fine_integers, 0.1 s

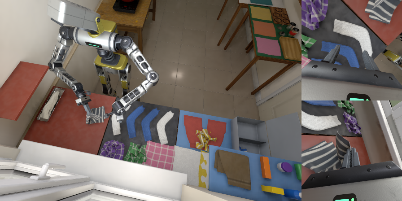R 492 15 918, 66 55 -50, 63 -6 77, 4. L 475 260 940, -1 -15 -99, -88 -47 8, 70. Base. Camera 781 557 1980, -43 -9 -90, -24 97 2
49238,1477,91823,15965,20040,14423,353,47519,25979,94003,25876,-15375,1030,6974,0,0,0

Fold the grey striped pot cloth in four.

48289,2848,91031,14146,20732,13713,95,47513,25991,94001,25873,-15374,1033,6974,-1,-1,-4
